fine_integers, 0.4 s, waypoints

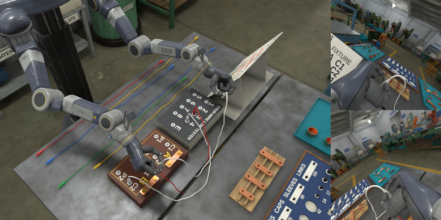R 858 -190 226, 72 53 -45, 60 -80 0, 0, tips 18 36 106, 19 57 107, 6 46 61, -10 44 55, -22 43 50. L 845 191 241, 66 -61 -45, -68 -73 0, 0, tips 18 -36 106, 18 -57 108, 6 -45 62, -10 -44 55, -22 -42 50. Base. Camera 1149 -499 1058, -42 46 -78, 74 67 -1
85816,-18987,22558,-23047,-7629,-14168,23,1803,3630,10570,1926,5726,10739,637,4578,6149,-1014,4377,5500,-2223,4265,4986,84515,19086,24147,22207,-8746,13759,13,1755,-3573,10614,1847,-5670,10796,619,-4502,6176,-1006,-4383,5524,-2197,-4181,5025,0,0,0

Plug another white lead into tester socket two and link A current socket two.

83039,-12381,15464,-23172,-7670,-14074,19,1907,4269,10338,2046,4920,10224,637,4478,6249,-1074,4365,5514,-2223,4165,5086,81932,19076,17920,22220,-8846,13610,11,1863,-4403,10215,2045,-4768,10203,619,-4502,6276,-1015,-4420,5473,-2158,-4181,5029,2,4,2
